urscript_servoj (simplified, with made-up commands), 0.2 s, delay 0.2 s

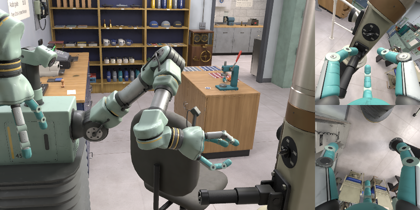R joints 139 -13 -108 36 -98 148 82, 446 82 1249, 0 0 -100, 0 100 0, 142, tips 0 -82 147, 71 41 147, -71 41 147. L joints -12 136 -2 121 -162 127 57, 353 623 1145, -2 97 -26, 47 24 85, 53, tips 0 35 147, 30 -17 146, -30 -17 146. Torso joints 275. Camera 1103 325 1565, -93 11 -35, 11 99 2
right: servoj([2.4314, -0.2326, -1.8845, 0.6205, -1.7090, 2.5814, 1.4284])
right: rq_move(0)
right: set_thumb([0.000, -0.082, 0.147])
right: set_index([0.071, 0.041, 0.147])
right: set_middle([-0.071, 0.041, 0.147])
left: servoj([-0.2140, 2.3808, -0.0269, 2.1162, -2.8266, 2.2160, 0.9992])
left: rq_move(160)
left: set_thumb([0.000, 0.035, 0.147])
left: set_index([0.030, -0.017, 0.146])
left: set_middle([-0.030, -0.017, 0.146])
set_torso([0.275])

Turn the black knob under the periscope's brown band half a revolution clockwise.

right: servoj([2.4307, -0.2309, -1.8822, 0.6242, -1.7085, 2.5785, 1.4333])
left: servoj([-0.3068, 2.4385, -0.2779, 2.0581, -2.9000, 1.9959, 1.8241])
left: rq_move(159)
